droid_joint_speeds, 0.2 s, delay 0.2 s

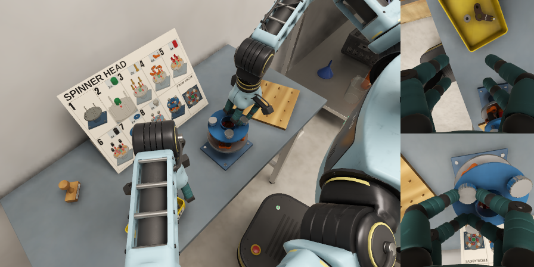R joints 117 21 -109 115 105 -73 18, 372 -21 159, 7 -2 -100, 33 95 0, 17, tips 18 -16 129, 19 17 130, -19 4 125, -19 -4 125. L joints 128 72 -122 125 -79 87 25, 386 275 175, 0 0 -100, 91 -42 0, 46, tips 19 31 131, 19 -31 131, -19 -32 131, -19 31 131. Torso joints 663. Base. Camera 184 406 739, 36 -44 -82, -82 -57 -5

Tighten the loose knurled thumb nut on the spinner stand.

[0.19, -0.08, -0.18, 0.00, 0.32, 0.09, 2.00, 0.98, 0.000, 0.000, 0.000, 0.000, 0.000, 0.000, 0.000, 0.000, 0.000, 0.000, 0.000, 0.000, 0.00, 0.00, 0.00, 0.00, 0.00, 0.00, 0.00, 0.59, 0.000, 0.000, 0.000, 0.000, 0.000, 0.000, 0.000, 0.000, 0.000, 0.000, 0.000, 0.000, 0.001, 0.000, 0.000, 0.00]
